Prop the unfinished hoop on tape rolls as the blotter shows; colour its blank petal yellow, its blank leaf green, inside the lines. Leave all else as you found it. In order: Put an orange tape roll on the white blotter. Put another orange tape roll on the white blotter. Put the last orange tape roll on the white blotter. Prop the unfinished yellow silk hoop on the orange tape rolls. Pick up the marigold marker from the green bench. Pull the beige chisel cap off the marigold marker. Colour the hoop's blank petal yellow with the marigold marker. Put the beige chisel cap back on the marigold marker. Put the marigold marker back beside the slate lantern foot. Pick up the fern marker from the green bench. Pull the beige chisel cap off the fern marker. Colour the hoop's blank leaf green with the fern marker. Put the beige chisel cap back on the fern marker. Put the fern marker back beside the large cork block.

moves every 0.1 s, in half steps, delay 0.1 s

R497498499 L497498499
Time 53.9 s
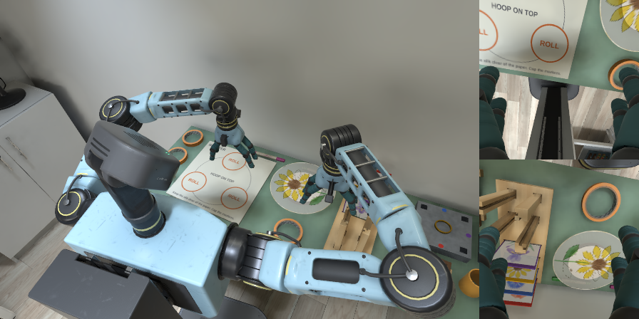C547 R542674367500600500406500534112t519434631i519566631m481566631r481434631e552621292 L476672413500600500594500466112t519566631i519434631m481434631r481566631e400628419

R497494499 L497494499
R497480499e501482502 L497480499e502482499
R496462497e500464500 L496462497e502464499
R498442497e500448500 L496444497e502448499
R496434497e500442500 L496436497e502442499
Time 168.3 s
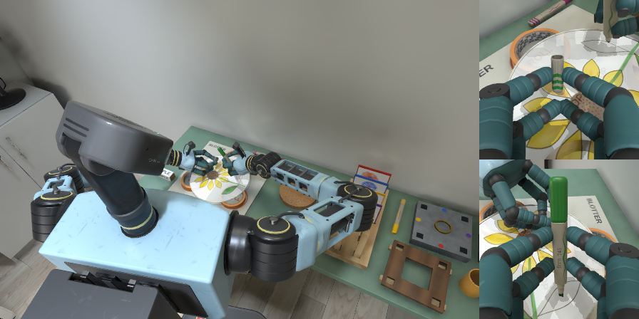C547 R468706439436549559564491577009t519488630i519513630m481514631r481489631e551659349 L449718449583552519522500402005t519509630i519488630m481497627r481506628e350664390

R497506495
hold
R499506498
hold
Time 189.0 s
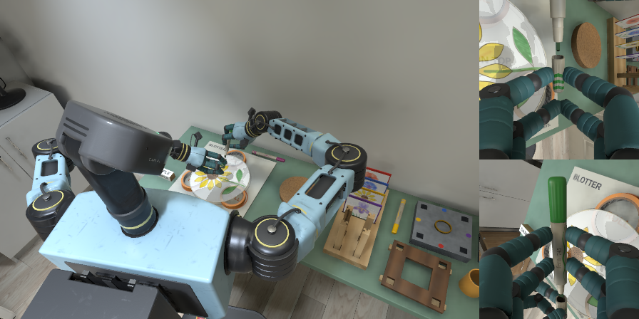C547 R470688450436566540573568504009t518488630i519513630m481513631r481489631e546638364 L462696425576565505561432460005t519510630i519488630m481497627r481506628e350643398

L507490521
L507490524
L507490524
L507490524
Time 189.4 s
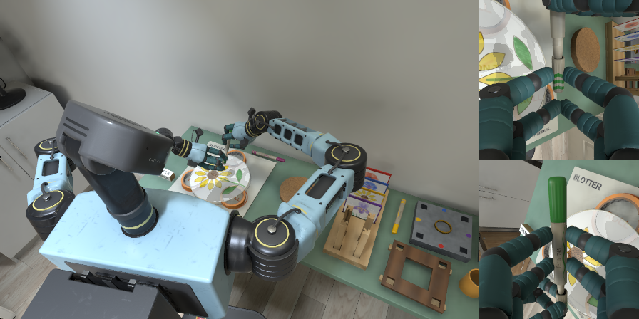C547 R471688450436566540573568504009t518488630i519513630m481513631r481489631e546638364 L463695429576565505561431460005t519510630i519488630m481497627r481506628e352643399

L507492521
Ri499474485m499473486 L506492519
L504492516
L504492516
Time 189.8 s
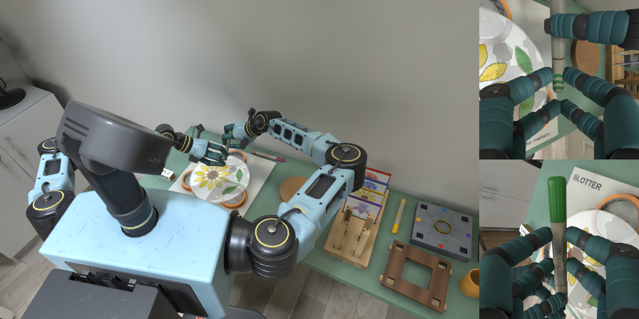C547 R471688450436566540573568504009t519488630i519513630m481514631r481489631e546638364 L464694432576565504561431460005t519510630i519488630m481497627r481506628e354643399

L504492516
L505492518
hold
hold
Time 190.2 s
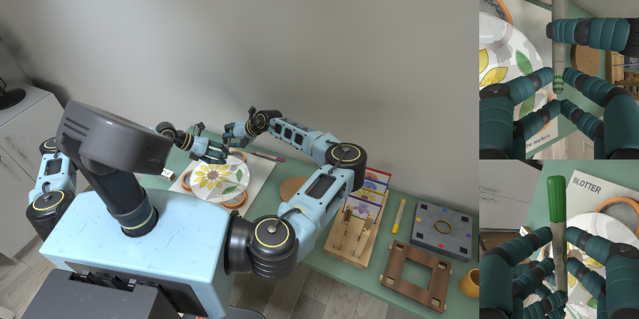C547 R471687451437566541573568504009t519488630i519513630m481514631r481489631e546638364 L465694434576565504561431460005t518510630i519489630m481497627r481506628e355644400

hold
hold
Rt500513495i499477488m499476488r499525486 L498498492t500488495i500520490m500514492r500485492
Rt500511496i499480490m499478490r499522488 L494504481t501500500i500501500m500499500r500499500
Rt500509496i499482491m499480491r499520489 L493504479t500502500i500498500m500498500r500502500
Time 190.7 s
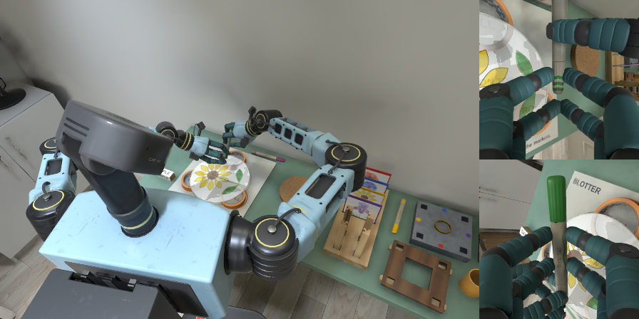C547 R471688451436566540573568504009t519487630i519513630m481514631r481489631e546638364 L465694433576565504561431460007t518510631i519487630m481496628r481507628e354643400

Rt500509497i499483492m499481492r499519491 L494502485t500504500i500496500m500496500r500504500
Rt500508497i499484493m499483493r499518491 L490496490t500511500i500490500m500488501r500511501
R503500496497502499500i499485493 L483486494t500519500i500480500m500480503r500518502
R521506493487510501500t500508497m499484493r499517491 L468472495t500515500i500486500m500481502r500517502
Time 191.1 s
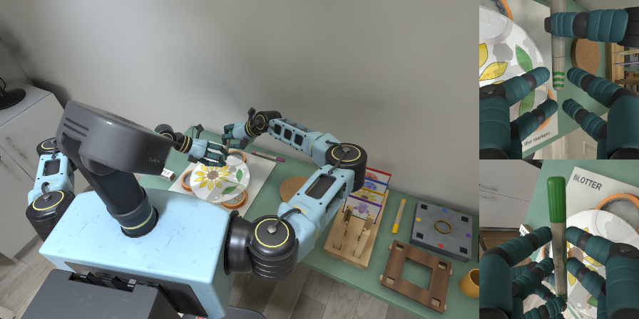C547 R471688450436566540573568504010t519487630i519513630m481514631r481488631e546638364 L463694431576565505561431460028t518522631i519478631m481485629r481517629e352643399

R544512484475522500500t500507497r499517492 L453458494i500492500m500486501r500512501
R574520477459538500500i499486494m499485494e520474482 L449452494m500492501r500507501
R596528471447550500500e521466481 L453452494
R609532469440560499500t500507498r499516493e521466481 L460454495
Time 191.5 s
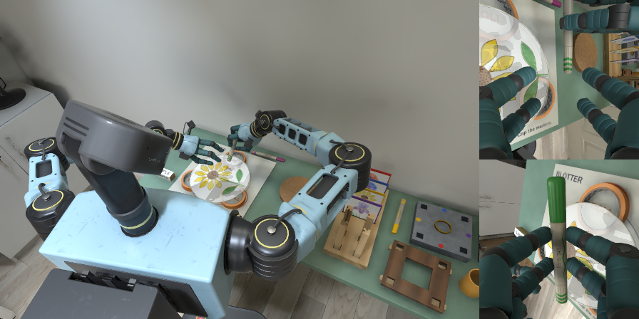C547 R480691447443573537572567479010t519487630i519513630m481514631r481488631e549634361 L456687431576565505561431460044t518530631i519470631m481471631r481529631e345640395

R615534468438564500500 L463458495
R617534467441568497500i499487494 L464458497m500499500r500501500
R617534467442570496500 L463458495
R617534467445572492500 L463458495
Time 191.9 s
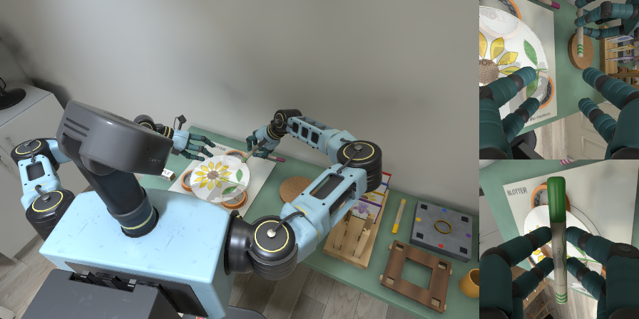C547 R499697442455584529556552436010t519487631i519513630m481514631r481488631e552630358 L450680430576565505561431460044t518530631i519470631m481470631r481530631e340638392

R617536467447574491500 L463458495
R617536467452576488500 L463458495
R617536467455578486500 L463458495
R617536467457578485500e498488501 L463456495
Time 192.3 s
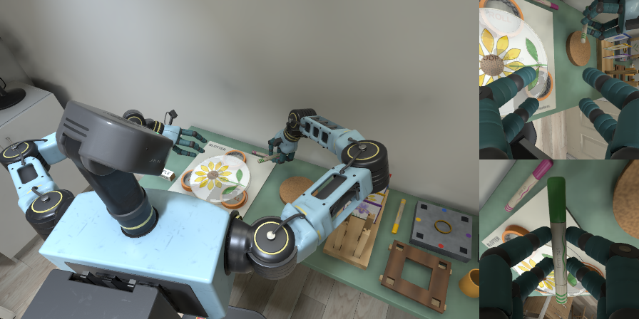C547 R518703437470593520525528407010t519487631i519513630m481514631r481488631e554628356 L444674430576565505561431460044t518530631i519470631m481470631r481530631e336636388

R617534467461580483500e495490507 L466460496
R617536467464582481500e493492508 L475470496
R616536469468582476500
R616538469472582474500
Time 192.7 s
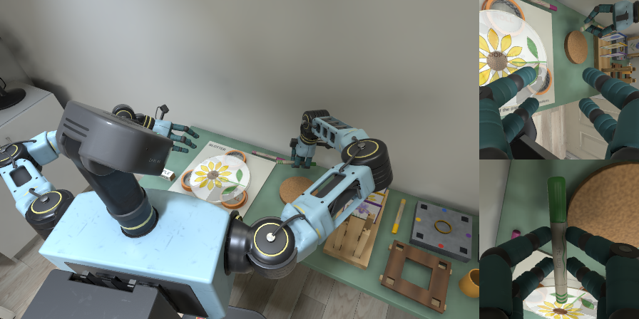C547 R537709432486598510483508402010t519487631i519513630m481514631r481488631e554627356 L439668430576565505561431460044t518530631i519470631m481470631r481530631e333634385

R611544472475578475500e490526515
R590558484480558481500e483538523
R562572495489536488500
R531572503
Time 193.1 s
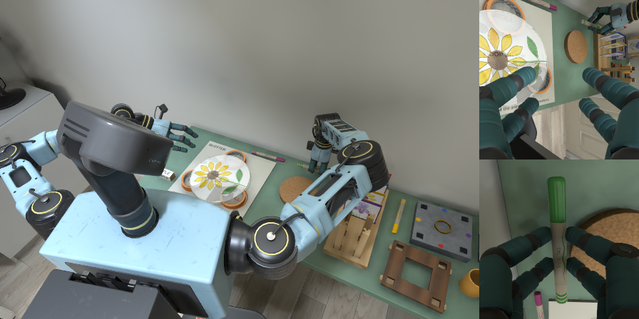C547 R552717430498600501450500413010t519487631i519513630m481514631r481488631e552631358 L439668430576565505561432460044t518530631i519470631m481470631r481530631e333634385

R514562504
R503548501
R500536500
R499522498
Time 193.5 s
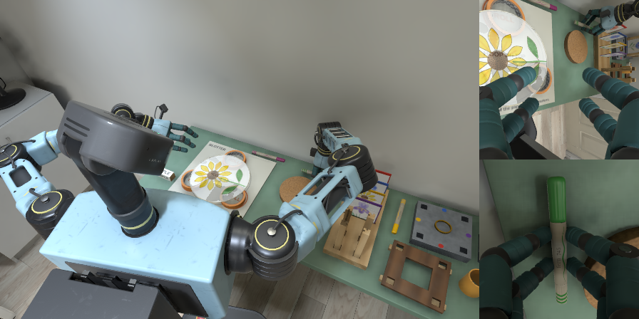C547 R554727430500600500448500414010t519487631i519513630m481514631r481488631e549637361 L439668430576565505561431460044t518530631i519470631m481470631r481530631e333634385

hold
hold
hold
Rt500504499i500493498m500492498r500508497
Rt500501500i500501500m500501500r500501500
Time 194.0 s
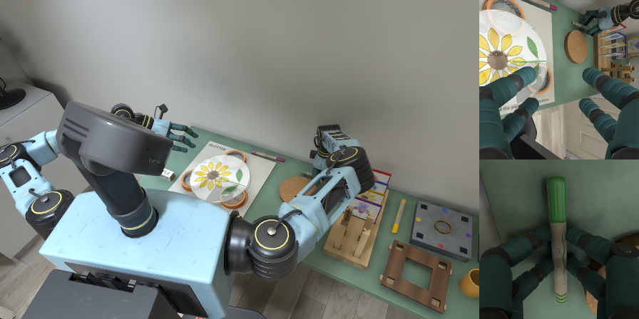C547 R554728430500600501448500414010t519487631i519513630m481514631r481488631e548638362 L439668430576565505561431460044t518530631i519470631m481470631r481530631e333634385

Rt500498500i500502500m500502500r500498500
Rt500496500i500503500m500504500r500496500
hold
hold
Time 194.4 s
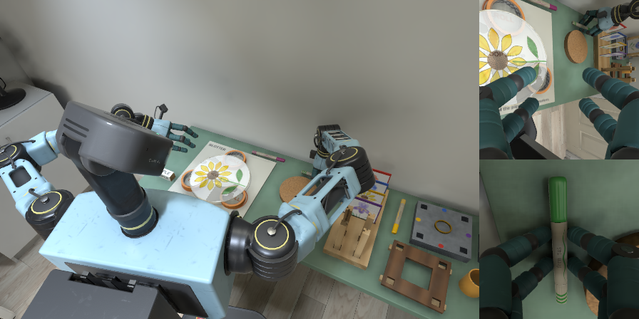C547 R554728430500600501448500414016t519484631i519516631m481516631r481486631e548638362 L439668430576565505561431460044t518530631i519470631m481470631r481530631e333634385

Rt500498500m500502500
Rm500502500r500498500
Rm500502500
Rr500498500
R499486498
R498462497i500500499
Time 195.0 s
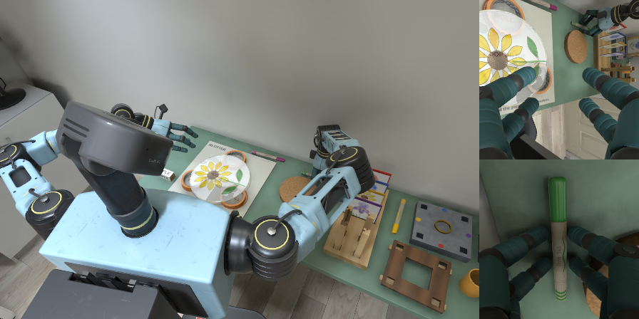C547 R554728430500600500448500414018t519482631i519516631m481519631r481483631e548638362 L439668430576565505561431460044t518530631i519470631m481470631r481530631e333634385

R494428490i500501500r500498500
R486400478
R472384463i500502501m500499500r500499500
R457380448
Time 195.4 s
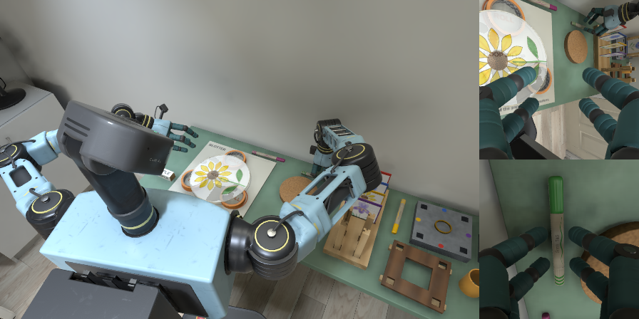C547 R553717429500600501448501414019t519482631i519517630m481519631r481482631e553629356 L439668430576565505561431460044t518530631i519470631m481470631r481530631e333634385

R452390442
R454406446
R465432458
R479460475
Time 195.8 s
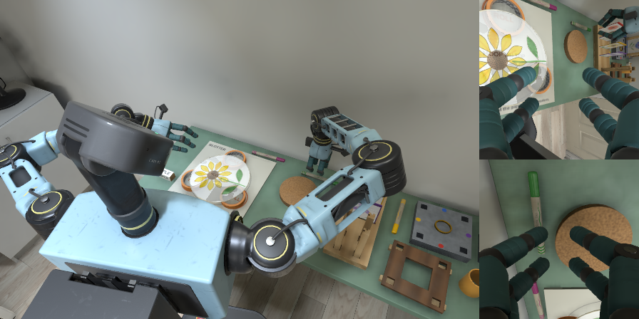C547 R546700421500600502448502414020t519482631i519518631m481518631r481481631e559621347 L439668429576565505561431460044t518530631i519470631m481470631r481530631e333634385

hold
hold
hold
hold
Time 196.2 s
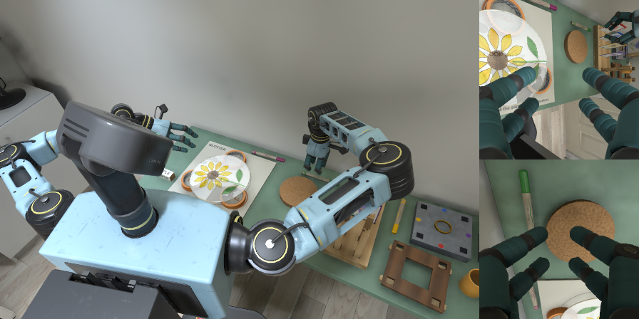C547 R545697419500600501448501414020t519482631i519518631m481518631r481481631e559620346 L439668430576565505561431460044t518530631i519470631m481470631r481530631e333634385

hold
hold
hold
hold
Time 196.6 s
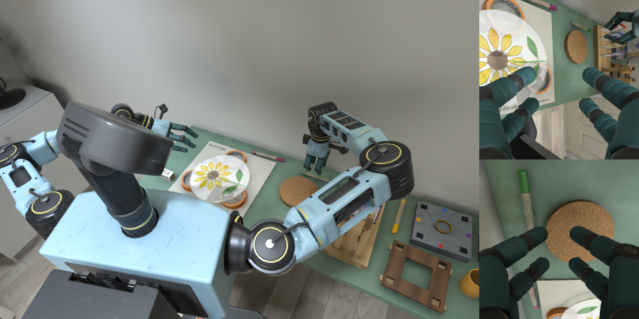C547 R545697419500600500448500414020t519482631i519518631m481518631r481481631e559620346 L439668430576565505561431460044t518530631i519470631m481470631r481530631e333634385

hold
hold
hold
hold
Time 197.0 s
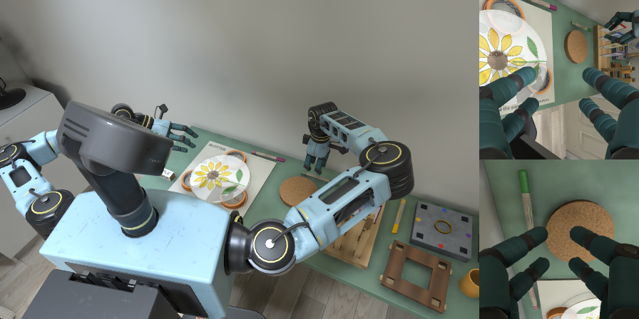C547 R545697419500600500448500414020t519482631i519518631m481518631r481481631e559620346 L439668430576565505561431460044t518530631i519470631m481470631r481530631e333634385

done
